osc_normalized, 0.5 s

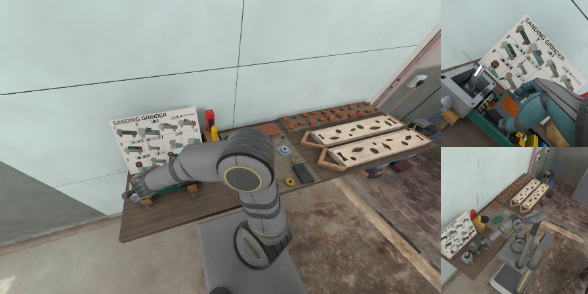R 371 314 114, 6 6 -100, 100 1 6, 45, tips 13 11 105, 18 68 105, 3 69 106. Base. Camera 14 139 674, 63 -17 -76, -27 -96 0

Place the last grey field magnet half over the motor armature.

[-0.001, -0.013, 0.002, 0.000, 0.000, 0.000, 0.26, 0.000, 0.000, 0.000, 0.000, 0.000, 0.000, 0.000, 0.000, 0.000, 0.000, 0.000, 0.000]
